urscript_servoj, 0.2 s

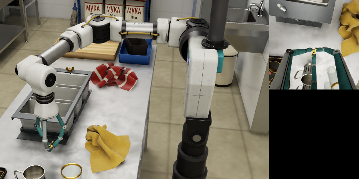R joints 93 2 -100 68 -85 82 89, 535 147 69, 0 0 -100, -91 41 0, 13, tips 0 -13 199, 10 6 198, -12 6 199. Torso joints 371. Base. Camera 138 1114 926, 8 -85 -51, -99 -12 3
servoj([1.6175, 0.0406, -1.7392, 1.1845, -1.4913, 1.4229, 1.5587])
rq_move(236)
set_thumb([0.000, -0.013, 0.199])
set_index([0.010, 0.006, 0.198])
set_middle([-0.012, 0.006, 0.199])
set_torso([0.371])
set_base([0.000, 0.000, 0.0000])

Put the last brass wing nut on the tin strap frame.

servoj([1.6798, 0.0475, -1.6886, 1.1916, -1.4537, 1.4957, 1.1731])
rq_move(255)
set_thumb([0.000, -0.005, 0.196])
set_index([0.004, 0.002, 0.196])
set_middle([-0.003, -0.001, 0.195])
set_base([0.000, 0.000, -0.0001])
